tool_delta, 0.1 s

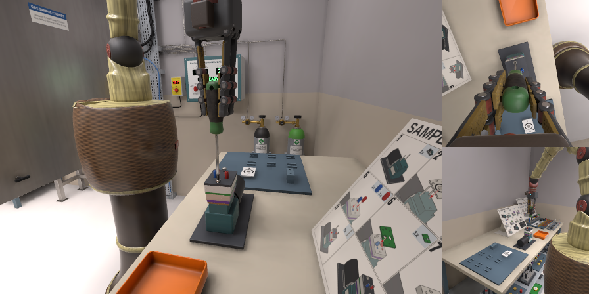R -11 39 430, 0 100 0, -90 0 44, 30. Camera 336, -1 28 96, 100 3 0

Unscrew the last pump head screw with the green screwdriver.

R500503502500499440470
